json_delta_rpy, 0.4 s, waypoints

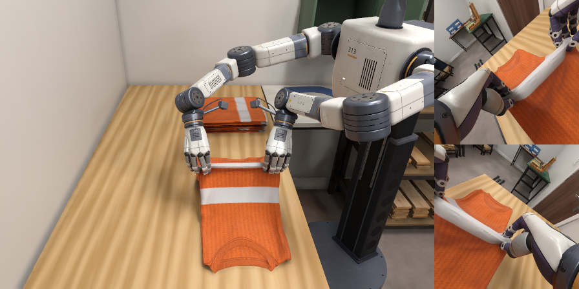R 661 -41 937, -12 8 -99, 33 94 3, 2, tips 16 34 124, 22 50 125, 9 52 125, -13 48 122, -27 49 109. L 485 38 937, 12 -5 -99, -63 -78 -4, 3, tips 16 -29 124, 21 -48 125, 3 -47 125, -12 -47 122, -28 -49 109. Base. Camera 1016 762 1570, -37 -77 -52, -90 43 1

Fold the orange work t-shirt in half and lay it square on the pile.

{"right": {"position": {"x": 0.2, "y": -0.2, "z": 47.3}, "rotation": {"roll": 0.0, "pitch": -0.1, "yaw": 0.1}, "grip": 0.00, "thumb": {"thumb_x": 5.3, "thumb_y": 43.6, "thumb_z": -24.0}, "index": {"index_x": -4.4, "index_y": -25.2, "index_z": -14.0}, "middle": {"middle_x": -3.4, "middle_y": -12.4, "middle_z": -6.9}, "ring": {"ring_x": 0.2, "ring_y": 0.1, "ring_z": 0.1}, "little": {"little_x": -0.4, "little_y": 0.5, "little_z": 0.0}}, "left": {"position": {"x": -0.7, "y": -0.3, "z": 47.4}, "grip": 0.00, "thumb": {"thumb_x": 4.0, "thumb_y": -42.6, "thumb_z": -21.0}, "index": {"index_x": -3.7, "index_y": 23.2, "index_z": -12.8}, "middle": {"middle_x": 2.2, "middle_y": 10.7, "middle_z": -6.2}, "ring": {"ring_x": 0.1, "ring_y": 0.5, "ring_z": -0.2}, "little": {"little_x": 0.1, "little_y": 0.0, "little_z": 0.0}}}
